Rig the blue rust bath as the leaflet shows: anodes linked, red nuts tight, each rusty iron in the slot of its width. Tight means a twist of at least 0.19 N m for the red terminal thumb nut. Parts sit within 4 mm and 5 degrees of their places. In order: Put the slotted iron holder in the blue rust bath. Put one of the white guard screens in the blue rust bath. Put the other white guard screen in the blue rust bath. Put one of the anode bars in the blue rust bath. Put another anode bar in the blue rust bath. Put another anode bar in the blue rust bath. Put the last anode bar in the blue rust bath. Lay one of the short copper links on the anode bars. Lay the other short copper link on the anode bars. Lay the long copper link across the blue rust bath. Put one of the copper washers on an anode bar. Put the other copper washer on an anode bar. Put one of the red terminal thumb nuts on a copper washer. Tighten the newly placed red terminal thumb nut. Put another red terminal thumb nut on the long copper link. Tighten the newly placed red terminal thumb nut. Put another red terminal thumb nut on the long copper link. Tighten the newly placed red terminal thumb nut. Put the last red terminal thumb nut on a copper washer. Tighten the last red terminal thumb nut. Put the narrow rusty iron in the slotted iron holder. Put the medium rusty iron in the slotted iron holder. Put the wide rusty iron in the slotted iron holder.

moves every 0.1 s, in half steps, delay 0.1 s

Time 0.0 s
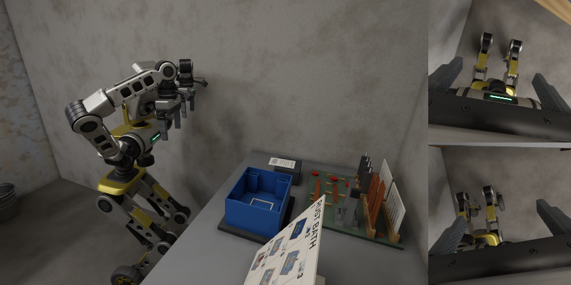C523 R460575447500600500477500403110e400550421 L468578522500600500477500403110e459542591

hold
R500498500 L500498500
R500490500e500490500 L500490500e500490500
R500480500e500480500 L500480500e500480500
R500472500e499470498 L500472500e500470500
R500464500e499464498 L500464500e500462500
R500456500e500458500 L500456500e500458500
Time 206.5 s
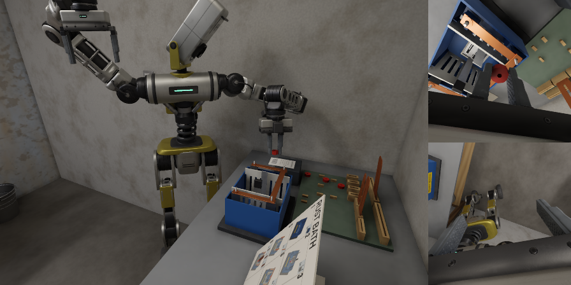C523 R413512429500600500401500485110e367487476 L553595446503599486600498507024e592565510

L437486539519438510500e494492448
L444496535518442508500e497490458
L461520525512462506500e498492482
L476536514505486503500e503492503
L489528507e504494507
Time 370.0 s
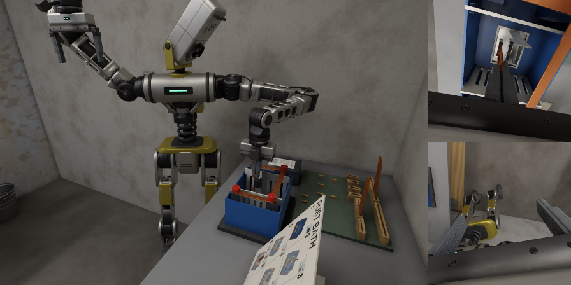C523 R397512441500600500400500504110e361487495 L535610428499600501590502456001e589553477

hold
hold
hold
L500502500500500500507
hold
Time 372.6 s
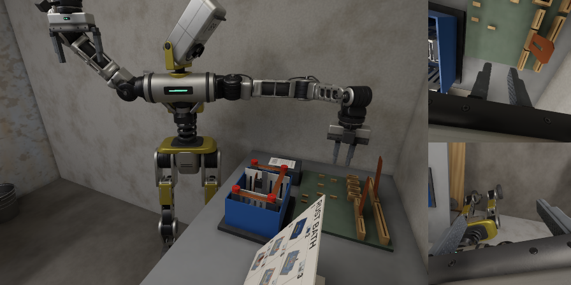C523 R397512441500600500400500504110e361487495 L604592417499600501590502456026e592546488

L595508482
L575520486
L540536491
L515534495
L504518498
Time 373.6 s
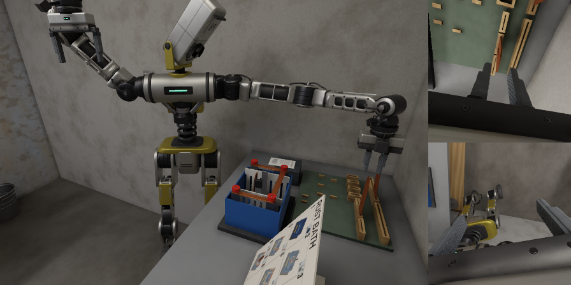C523 R397512441500600500400500504110e361487495 L626599414500600500590500456026e589549476

L497538499e502500504
L497534499e501498502
L500524500e499508498
L500518500e498506501
L500510500e500502500
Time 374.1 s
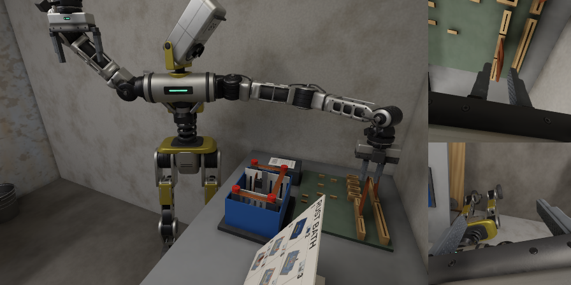C523 R397512441500600500400500504110e361487495 L625608414500600500590500456026e589551476

hold
L500500500
hold
L500500500500500500474
hold
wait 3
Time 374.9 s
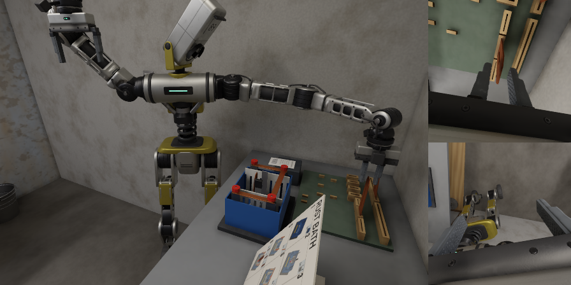C523 R397512441500600500400500504110e361487495 L625609414500600500590500456026e589551476

hold
L500488500
L500468500
L500444500
L496422502
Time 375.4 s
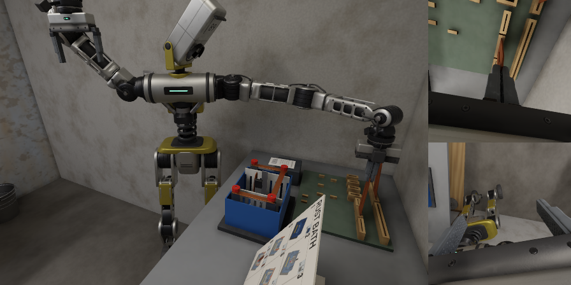C523 R397512441500600500400500504110e361487495 L625606414500600500590500456001e589550476

L489408505
L476402511
L459406516496500500500
L442418522489500500500
L427434528485500500500
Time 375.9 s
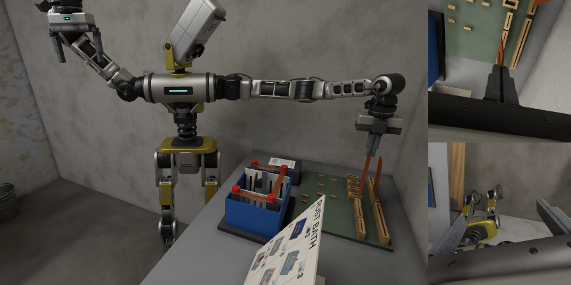C523 R397512441500600500400500504110e361487495 L620582416501600499590499456001e590545480

L414448534483500501500
L405462533483500501500
L400470531484500503500
L397478528487500501500
L394482523490500502500
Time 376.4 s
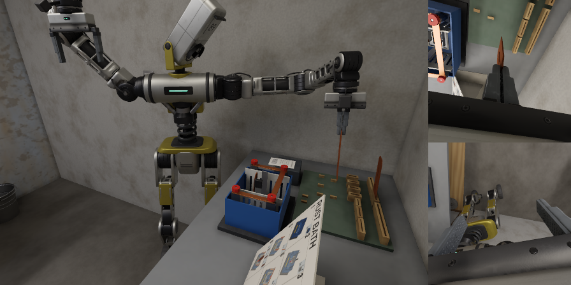C523 R397512441500600500400500504110e361487495 L597568424502599483590491457001e594541500

L392488517
L390492514504502505500
L390498508511502506500
L388502499513500505500
L387506498513500505500
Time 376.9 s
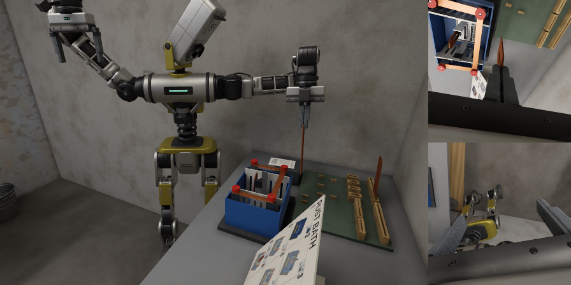C523 R397512441500600500400500504110e361487495 L568565429500598482590492457001e593541499

L390508499511500506500e482510416
L405526498511500504500e486508434
L434556499508500503500e493510464
L462580499e501512497
L487586499
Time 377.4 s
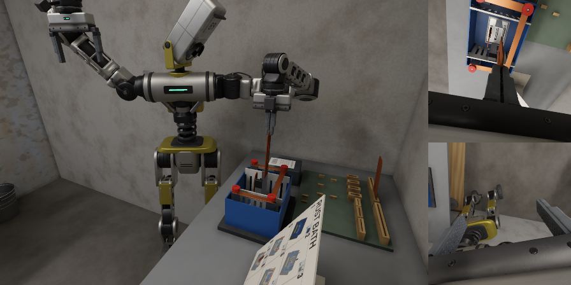C523 R397512441500600500400500504110e361486495 L542572428497600493590499457001e590544481

L498578501
L501566502
L500544500
L500520500
hold
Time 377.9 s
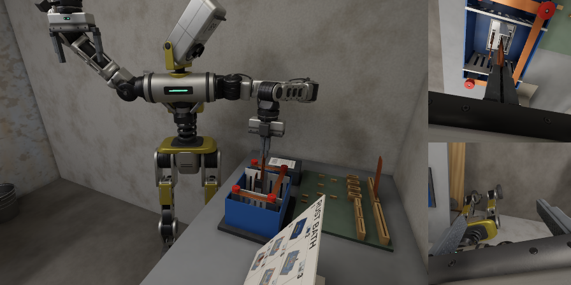C523 R397512441500600500400500504110e361487495 L540591428496600493590500457001e591546484

hold
L502512499500502500500
L503526501
L503530501
L500524500
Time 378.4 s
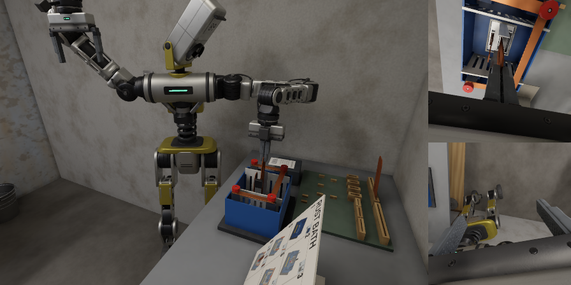C523 R397512441500600500400500504110e361487495 L541595428496600493590500456001e592547485

L500518500
L500512500
L502506505
L504500509
L503498507
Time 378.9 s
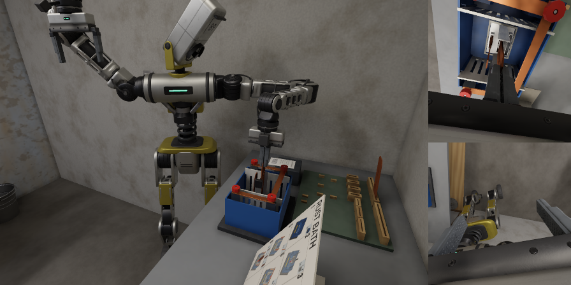C523 R397512441500600500400500504110e361487495 L541599428496600493590500456001e592547486

hold
L498502496505500498500
L493502490511500495500
L492502488513500494500
L495502489511500495500
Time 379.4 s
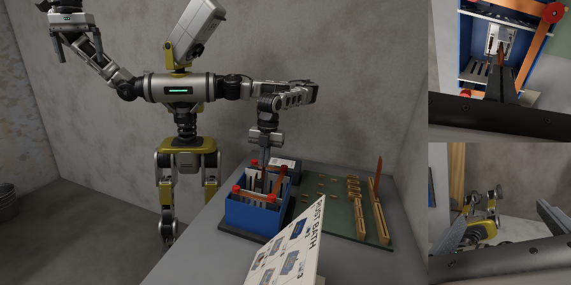C523 R397512441500600500400500504110e361487495 L541599428498600496590500456001e591548483

L500504491
L503506492503500501500
L504506494
hold
hold
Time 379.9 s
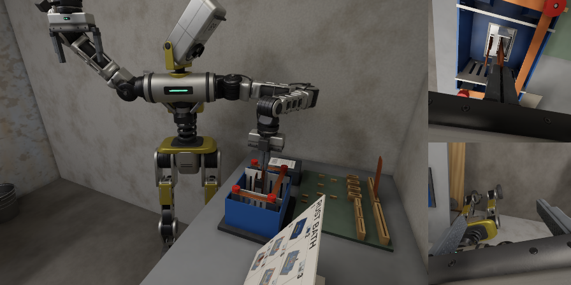C523 R397512441500600500400500504110e361487495 L541601425498600501590502456001e590550478

hold
L500510500
L500522500
L502524499
L502516499
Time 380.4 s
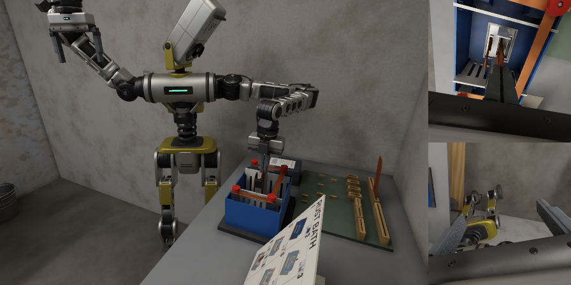C523 R397512441500600500400500504110e361487495 L540604425498600501590502456001e589551479

L502508499
L500504500500500500511
hold
hold
hold
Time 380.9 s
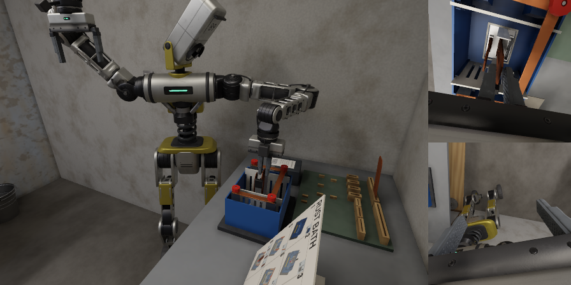C523 R397512441500600500400500504110e361487495 L541606425498600501590502456012e590551479

hold
hold
L500500500500500500506
hold
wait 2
L500488500
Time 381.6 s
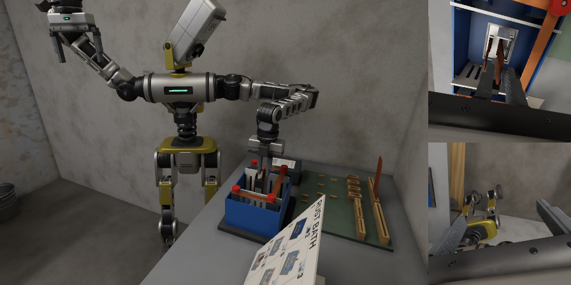C523 R397512441500600500400500504110e361487495 L541606425498600501590502456018e590551479

L500466500
L509446500499500498507
L523432503
L552440508
L584466511499500498500
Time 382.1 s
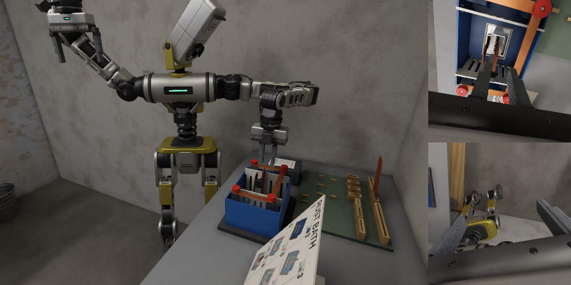C523 R397512441500600500400500504110e361487495 L544593426499600501590501456025e590549480

L604486513
L609494513499500498500
L609496513
L609496513498500496500
L609496513
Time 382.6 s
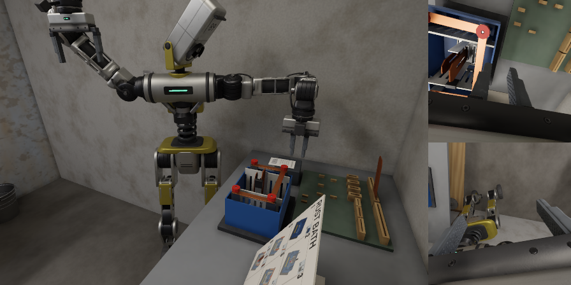C523 R397512441500600500400500504110e361487495 L572590430500600500590500456025e593542497

L609496513498500496500
L609496515e501496526
L609496515498500496500
L609496513
L609496513498500496500
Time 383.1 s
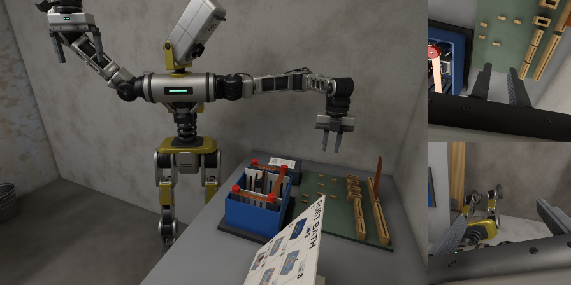C523 R397512441500600500400500504110e361487495 L602589434502600499590497456025e593539506

L609496513498500496500
L609496513498500496500
L608496511498500496500
L608494511498500496500
L603498511498500496500
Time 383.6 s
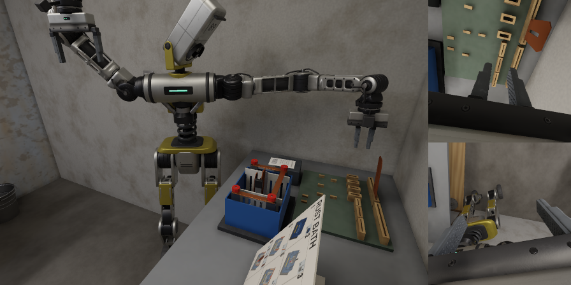C523 R397512441500600500400500504110e361487495 L632587438504600497590495456025e594540502

L594504509498500496500
L579512506500500496500
L553528505
L527540501
L511530500
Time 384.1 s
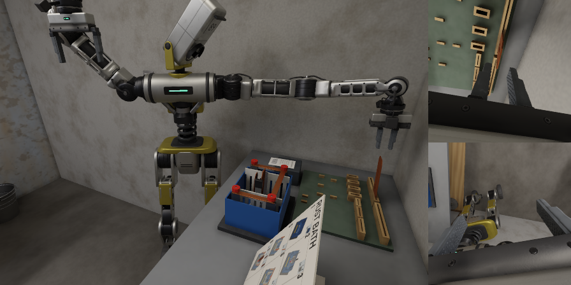C523 R397512441500600500400500504110e361487495 L652592441506600497590494456025e592545487

L504512498499500498500
hold
L499498498
L499502498
L497516497
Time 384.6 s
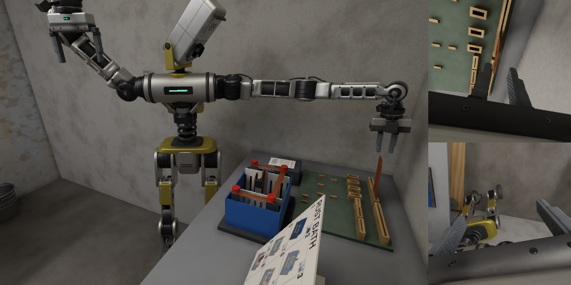C523 R397512441500600500400500504110e361487495 L653594441507600497590492456025e592545486

L495532498499498498500
L497536499
L498534501
L499528498
L500520500
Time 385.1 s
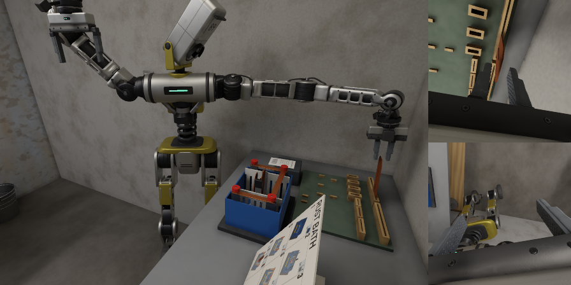C523 R397512441500600500400500504110e361487495 L652602440508600497590492457025e592547488

L500510500
hold
hold
L499500498500500500474
hold
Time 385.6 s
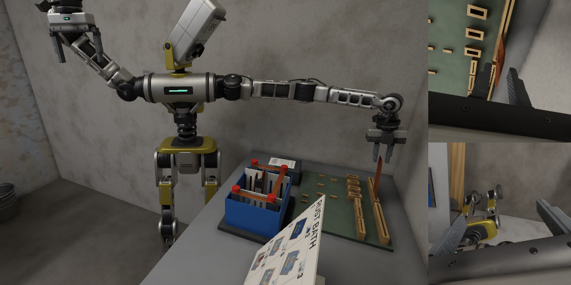C523 R397512441500600500400500504110e361487495 L652604440508600496590492457024e592547488

hold
hold
L500496500
L500478500
L500454500
L494430496
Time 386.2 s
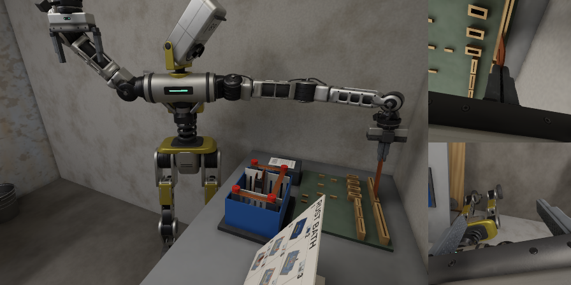C523 R397512441500600500400500504110e361487495 L652601440507600497590492457002e592547488

L483418490497500499500
L456424474491502500500
L429440457483502501500
L412454449481500502500
L407460447482500504500
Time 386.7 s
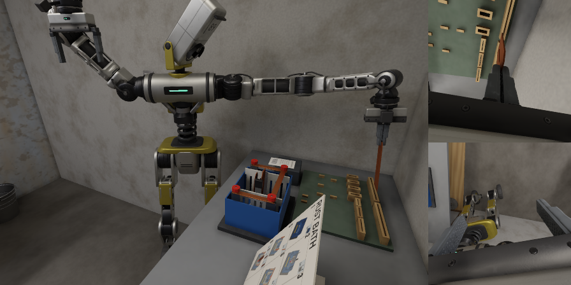C523 R397512441500600500400500504110e361487495 L641583433508599488590488457002e593542495

L406464446480502504500
L404464446479502503500
L402464452479500503500e503498516
L400464457479500503500e501504513
L398466467484500503500
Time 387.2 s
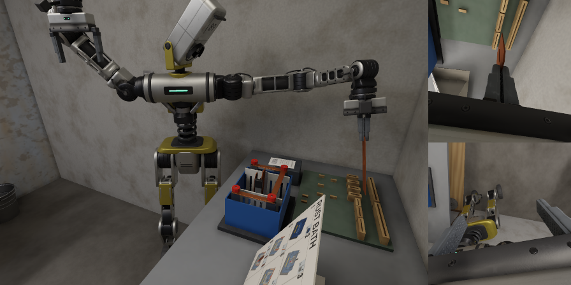C523 R397512441500600500400500504110e361487495 L615573419506595470590481460002e593539502

L395472476488502503500
L392476489500502504500
L390478499513502505500
L390482508519502504500
L391486516519500504500
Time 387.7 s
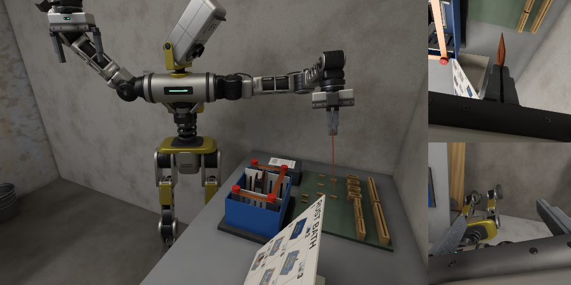C523 R397512441500600500400500504110e361487495 L586566415504596471590484459002e593541499

L391488525518500507500
L390490529518502507500
L390490529519502504500
L396496527519500504500e485506437
L416526522515500504500e491504460
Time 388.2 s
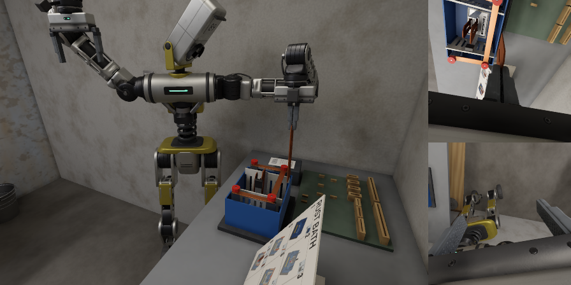C523 R397512441500600500400500504110e361487495 L557563422499599488590495457002e591544484

L441560515511502504500e498508490
L471580509
L490586502503500501500
L500576500
L500558500
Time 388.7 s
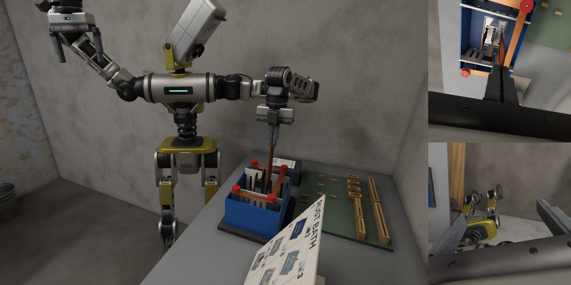C523 R397512441500600500400500504110e361487495 L546581425498600494590500456002e591546481

L500532500
hold
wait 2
L500498500
L500500500
L501514502
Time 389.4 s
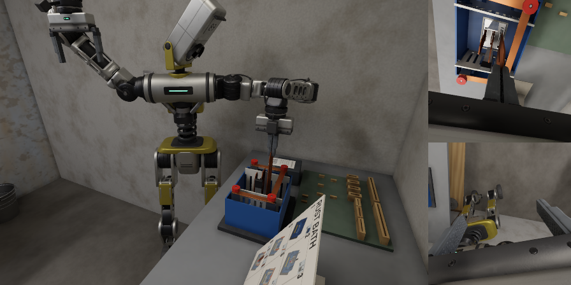C523 R397512441500600500400500504110e361487495 L546587425497600494590500456002e591547483

L502526504
L502528504501502502500
L501524502
L502518499500500500500
L500512500
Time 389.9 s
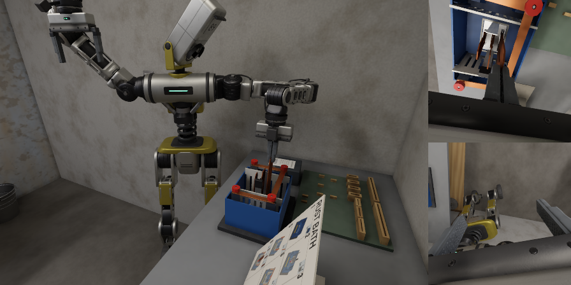C523 R397512441500600500400500504110e361487495 L546594425497600495590501455002e592547485

L502504504
L504500509
hold
hold
L498500496505500498500
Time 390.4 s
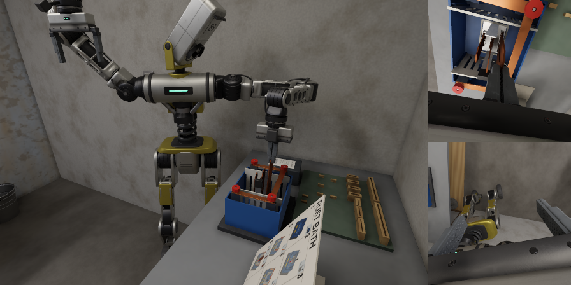C523 R397512441500600500400500504110e361487495 L547595426496600493590500455002e592547487

L494502492509500496500
L493502490510500493500
L496504491509500496500
L501504493506500499500
L506506493
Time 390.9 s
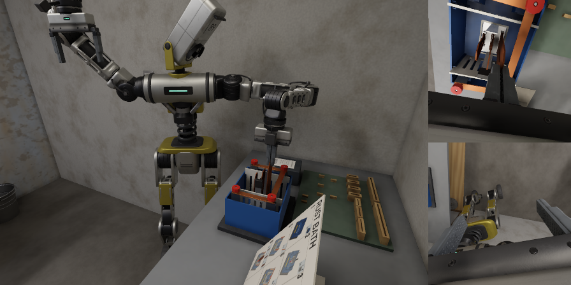C523 R397512441500600500400500504110e361487495 L546595424499600500590501456002e590549481

L505504496503500501500
hold
hold
hold
L500512500
L500522500
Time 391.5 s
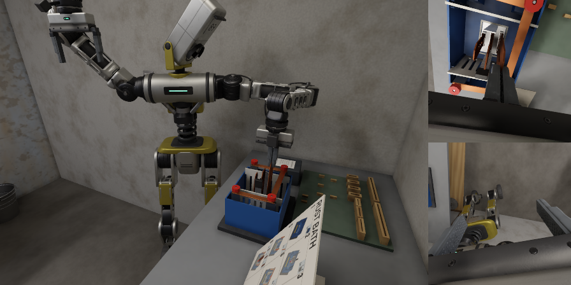C523 R397512441500600500400500504110e361487495 L546596423498600501590502456002e590550480

L500522500
L500516500
L500508500
L500504500500500500511
hold
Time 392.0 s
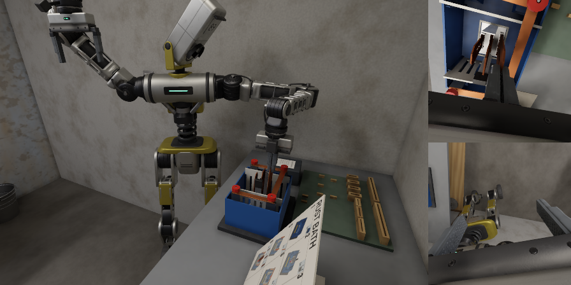C523 R397512441500600500400500504110e361487495 L546601423498600501590502456002e590551480

hold
L500500500
hold
hold
L500500500500500500506
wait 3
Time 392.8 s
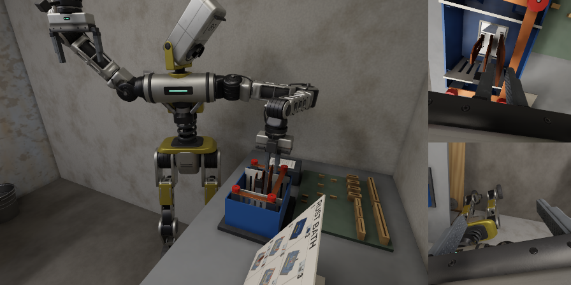C523 R397512441500600500400500504110e361487495 L546601423498600501590502456019e590551480

L500488500
L500468500
L499450498
L497444499
L490442493499500498540
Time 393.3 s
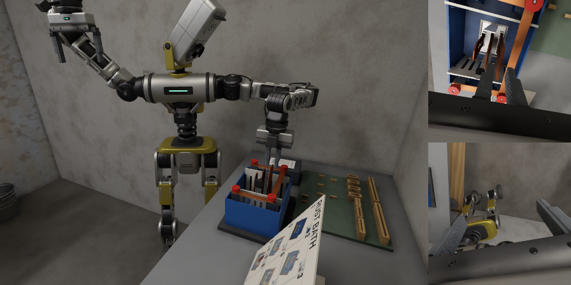C523 R397512441500600500400500504110e361487495 L546595423498600501590502456019e590550480

L479440487499500498540
L466438478499500498540
L457438471499500498533e472486436
L456446469e472472442
L463456477e475470454
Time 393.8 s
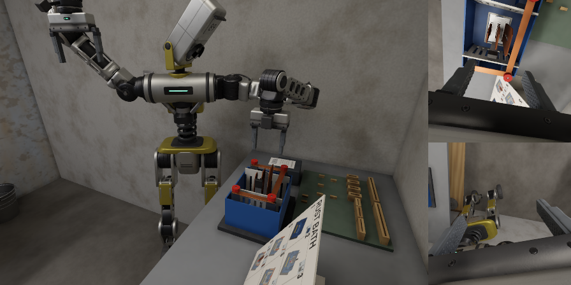C523 R397512441500600500400500504110e361487495 L539579418499600500590500456088e585548468

L476472486499500498500e485480472
Le492490488
L499498498500500500500
hold
L500502500
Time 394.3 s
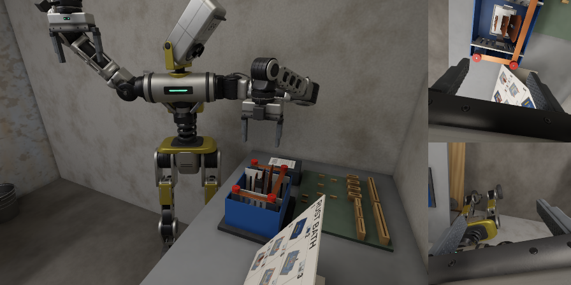C523 R397512441500600500400500504110e361487495 L534572415500600500590499456090e582543462

hold
hold
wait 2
L500502500
hold
hold
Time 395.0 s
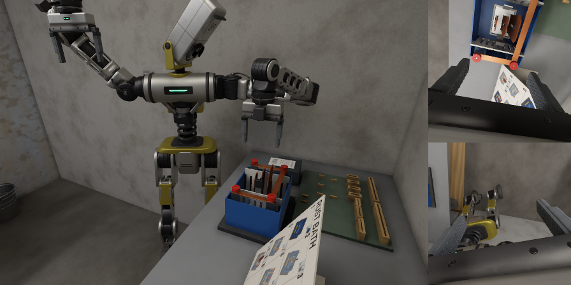C523 R397512441500600500400500504110e361487495 L534572415500600500590500456090e582544462

hold
hold
hold
hold
hold
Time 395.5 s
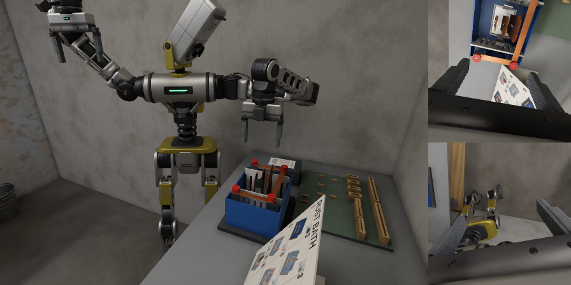C523 R397512441500600500400500504110e361487495 L534572415500600500590500456090e582544462

hold
hold
hold
hold
hold
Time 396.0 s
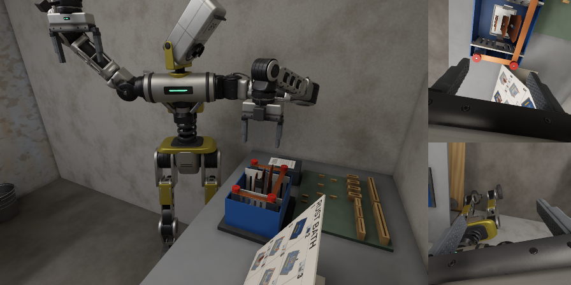C523 R397512441500600500400500504110e361487495 L534572415500600500590500456090e582544462

done
